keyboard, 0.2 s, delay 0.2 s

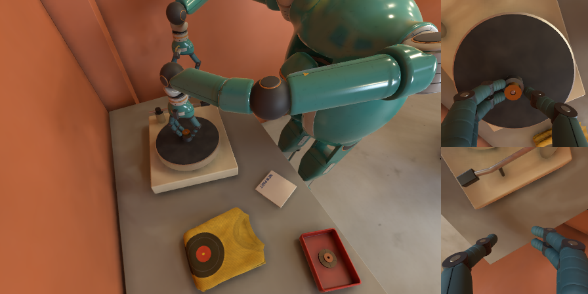R -173 526 858, 0 100 1, -99 0 16, 56, tips 0 -37 146, 12 36 147, -12 35 147. L -155 575 542, -1 100 0, 95 1 -30, 29, tips 0 23 145, 12 -23 146, -12 -22 146. Base. Camera 1447, -4 78 63, 100 5 0

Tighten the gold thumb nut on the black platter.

R> x1 L> r1 q25 z4
